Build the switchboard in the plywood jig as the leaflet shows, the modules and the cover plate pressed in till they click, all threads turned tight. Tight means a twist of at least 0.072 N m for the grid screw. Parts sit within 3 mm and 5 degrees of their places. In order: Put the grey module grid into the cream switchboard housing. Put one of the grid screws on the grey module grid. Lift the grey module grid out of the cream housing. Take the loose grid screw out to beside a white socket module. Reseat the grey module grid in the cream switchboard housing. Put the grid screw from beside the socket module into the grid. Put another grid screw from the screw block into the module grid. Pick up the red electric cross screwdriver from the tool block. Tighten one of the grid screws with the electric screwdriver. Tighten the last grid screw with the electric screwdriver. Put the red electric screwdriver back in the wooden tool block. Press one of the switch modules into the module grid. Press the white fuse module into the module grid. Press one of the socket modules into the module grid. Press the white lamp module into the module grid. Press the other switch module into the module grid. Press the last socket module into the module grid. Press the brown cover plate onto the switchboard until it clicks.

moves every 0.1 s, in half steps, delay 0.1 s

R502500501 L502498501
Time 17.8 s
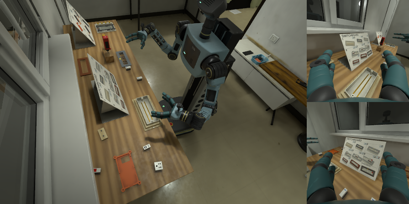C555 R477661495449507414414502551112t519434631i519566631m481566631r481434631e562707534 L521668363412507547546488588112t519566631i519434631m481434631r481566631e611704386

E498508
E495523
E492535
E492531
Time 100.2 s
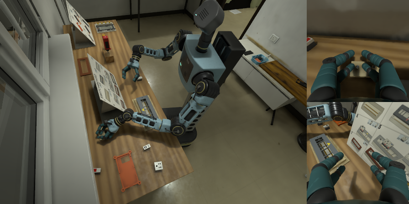C555 R471696437475555420404499529063t519460631i519540631m481540631r481460631e543699517 L435723338425552460454500589015t519516631i519485631m481485631r481517632e552697345

Lr500498499
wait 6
L502500500
hold
L504502501
hold
hold
hold
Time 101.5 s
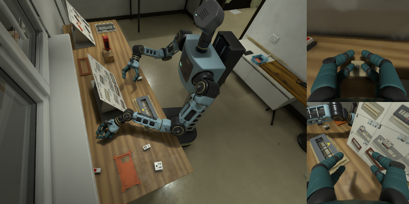C555 R471696437475555420404499529063t519460631i519540631m481540631r481460631e543699517 L435723338425552460454500589015t519516631i519485631m481485631r481516631e552697345

Lt500494500i500506500m500504500r500495500
hold
Lt500494500m500504500
Lt500494500i500506500m500504500r500495500
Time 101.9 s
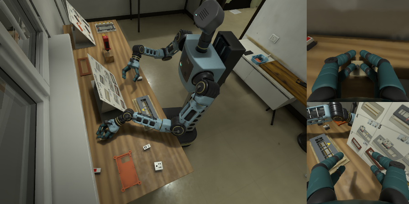C555 R471696437475555420404499529063t519460631i519540631m481540631r481460631e543699517 L435723338425552460454500589006t519511631i519489631m481487631r481513631e552697345

Lt500494500i500506500m500504500r500495500
Lm500505500r500494500
Lt500498498i500504498m500504498r500495498
L500498498t500498498i500504497m500505498r500495497
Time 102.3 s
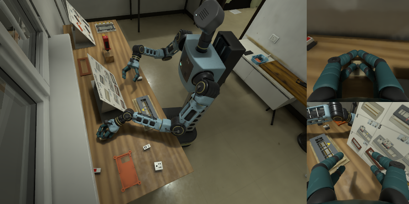C555 R471696437475555420404499529063t519460631i519540631m481540631r481460631e543699517 L435723338424552460454500589000t519506632i519493632m481489632r481511632e552697345

L500496498r500495497
L500494498m500504498
L502492500
L502492500
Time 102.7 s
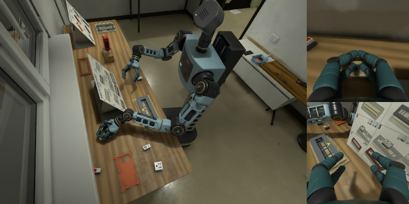C555 R471696437475555420404499529063t519460631i519540631m481540631r481460631e543699517 L435723338425552460454500589000t519506631i519493631m481490631r481511631e552697345

Le497494494
hold
hold
hold
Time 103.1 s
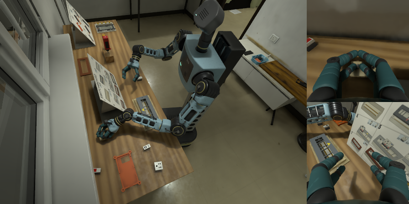C555 R471696437475555420404499529063t519460631i519540631m481540631r481460631e543699517 L435722338425552460454500589000t519506631i519493631m481489631r481511631e552696345

hold
hold
L502498500
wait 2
L502498500
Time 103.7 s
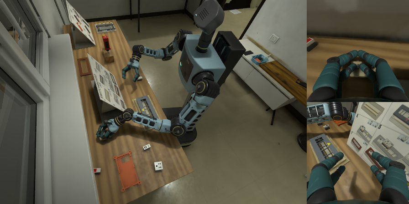C555 R471696437475555420404499529063t519460631i519540631m481540631r481460631e543699517 L435722338425552460454500589000t519506631i519493631m481489631r481511631e552696344

hold
hold
L502500500
L502504500
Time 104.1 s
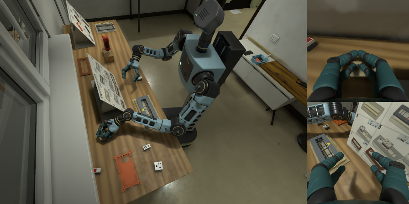C555 R471696437475555420404499529063t519460631i519540631m481540631r481460631e543699517 L435722338425552460454500589000t519506631i519493631m481489631r481511631e552696344

hold
hold
hold
L502500500
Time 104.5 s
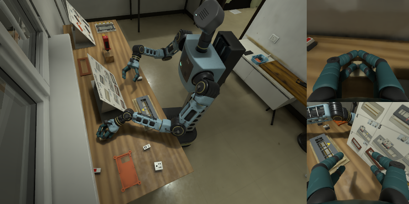C555 R471696437475555420404499529063t519460631i519540631m481540631r481460631e543699517 L435723338425552460454500589000t519506631i519493631m481489631r481511631e552696344

hold
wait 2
Lt500502500i500499500m500501499r500499499
Lt500507500i500494500m500497500r500503500
Lt500509500i500491500m500495500r500505500
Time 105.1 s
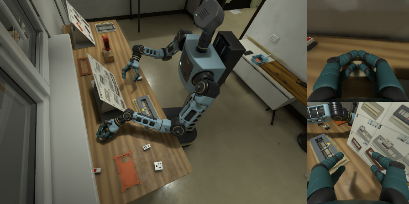C555 R471696437475555420404499529063t519460631i519540631m481540631r481460631e543699517 L435723338425552460454500589000t519507631i519493631m481489631r481511631e552696345

Lt500508500m500495500r500505500
hold
hold
hold
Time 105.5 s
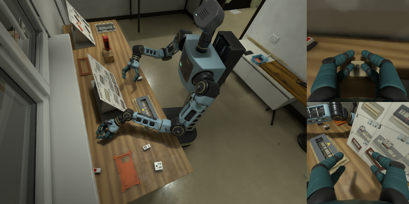C555 R471696437475555420404499529063t519460631i519540631m481540631r481460631e543699517 L435723338425552460454500589016t519516631i519484631m481484631r481516631e552696345

hold
hold
L502496500
L502494500
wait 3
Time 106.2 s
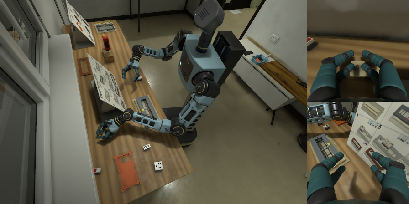C555 R471696437475555420404499529063t519460631i519540631m481540631r481460631e543699517 L435722338425552460454500589016t519516631i519484631m481484631r481516631e552696344

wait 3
L500502498
L500504498
L500504498
L500504498
hold
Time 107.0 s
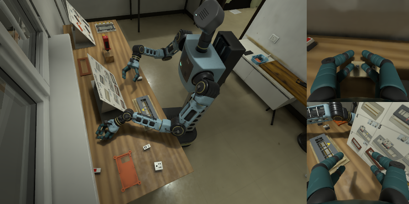C555 R471696437475555420404499529063t519460631i519540631m481540631r481460631e543699517 L435723338425552460454500589016t519516631i519484631m481484631r481516631e552696345

hold
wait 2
Lt500496500i500504500m500505500r500495500
hold
Lt500496500
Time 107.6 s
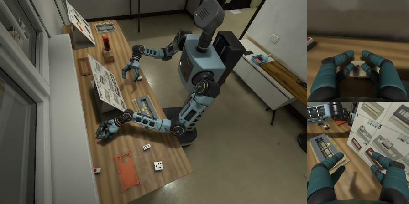C555 R471696437475555420404499529063t519460631i519540631m481540631r481460631e543699517 L435723337425552460454500589015t519516631i519484631m481484631r481516631e552696345

Lt500495500i500504500m500505500r500495500
Li500504500m500505500r500495500
Lt500495500i500504500r500494499
Lt500495500i500504500m500499500r500499499
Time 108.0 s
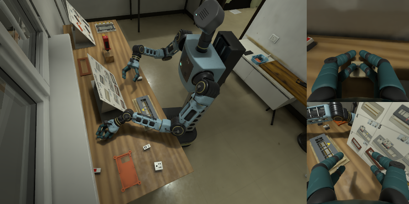C555 R471696437475555420404499529063t519460631i519540631m481540631r481460631e543699517 L435723338424552460454500589005t519510631i519489631m481489631r481512632e552696345

Lt500495500i500504500
Li500504500m500499499
L502498500t500499499i500502499m500504499r500496499
L502496500t500498498i500504498m500507498r500493498
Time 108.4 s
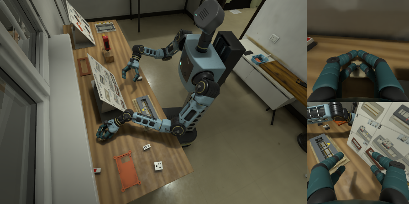C555 R471696437475555420404499529063t519460631i519540631m481540631r481460631e543699517 L435723337424552460454500589000t519506631i519492631m481489631r481512631e552696345

L502492500
Lt500497499i500504498
L502492500m500506498r500494498
hold
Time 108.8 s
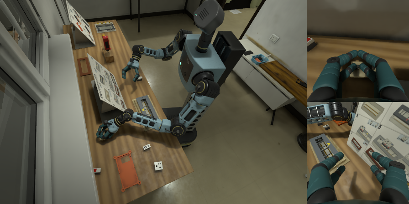C555 R471696437475555420404499529063t519460631i519540631m481540631r481460631e543699517 L435722337425552460454500589000t519506630i519493631m481490631r481511631e552696345

hold
hold
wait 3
L502484500
L504466501
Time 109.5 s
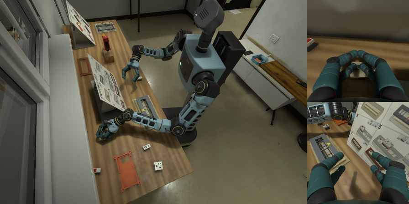C555 R471696437475555420404499529063t519460631i519540631m481540631r481460631e543699517 L435722337425552460454500589000t519505631i519493631m481490631r481511631e552696344

L510442503500508500500
L519428507500516498500
L535428513502528498500t500498499e530484446
L548436519503538496500e546478432
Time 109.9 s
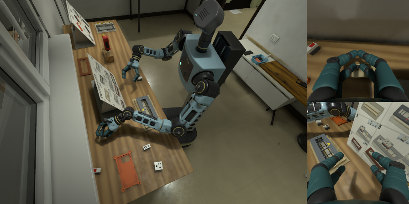C555 R471696437475555420404499529063t519460631i519540631m481540631r481460631e543699517 L436715338423553463457500590000t519505631i519493631m481490631r481511631e553695342

L559444524502544498500e559474425
L567452529502548498500e567468424
L573458530502548500500e573460423
L577464531502548500500
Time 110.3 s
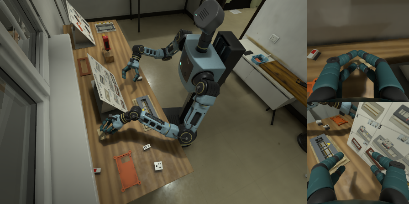C555 R471696436475555420404499529063t519460631i519540631m481540631r481460631e543699517 L445705342418554481478500597000t519506631i519493631m481490631r481511631e562692331

L579470529502550502500
L581474527502550502500
L584480524502550500500
L584484522502550500500
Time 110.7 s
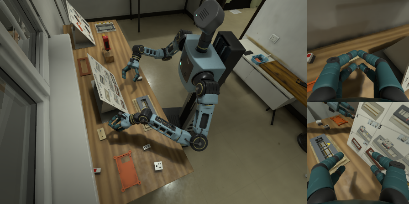C555 R471696436475555420404499529063t519460631i519540631m481540631r481460631e543699517 L457700346415553504504499600000t519506631i519493631m481490631r481511631e575683318

L584488520504548501500e562358432
L580490519504544501500e548344442
L578494523504542501500e544370462
L573496526502542500500e544430486
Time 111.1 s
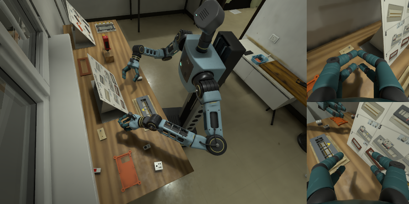C555 R471696436475555420404499529063t519460631i519540631m481540631r481460631e543699517 L471698349419553527530498595000t519506631i519493631m481490631r481511631e586663307

L573500526502542500500e556490506
L579500525502544500500t500498499i500503499e565534523
L590502524502546500500e570550534
L595506529502548500500
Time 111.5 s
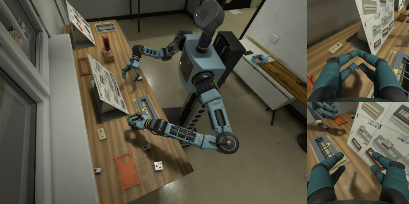C555 R471696436475555420404499529063t519460631i519540631m481540631r481460631e543699517 L483698354428553545552497586000t519506631i519493631m481490631r481511631e595657307

L600510534502550500500i500503498
L602514540502550500500
L601520544502550498500
L597532546500548498500
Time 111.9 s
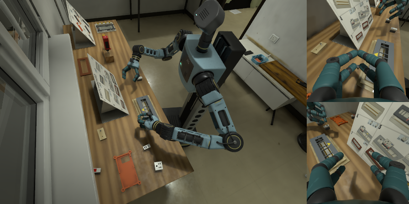C555 R471696436475555420404499529063t519460631i519540631m481540631r481460631e543699517 L499700359442552563572497569000t519506631i519492630m481490631r481511631e607665313

L587542544500542498500e526508518
L560554530500528498500e513504510
L534554517e502502502
L513540506
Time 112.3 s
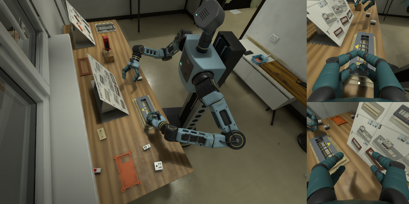C555 R471696436475555420404499529063t519460631i519540631m481540631r481460631e543699517 L513706366458552574586497551000t519505631i519492630m481490631r481511631e612668317

hold
hold
hold
hold
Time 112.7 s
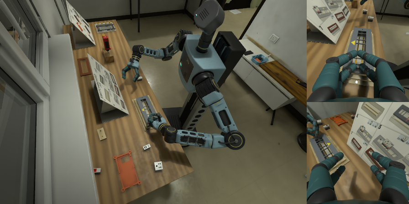C555 R471696436475555420404499529063t519460631i519540631m481540631r481460631e543699517 L515711367461553575587496548000t519505631i519492630m481490631r481511631e612668317

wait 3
L504500503
L503502505
L503506505
L502508502
L502508500
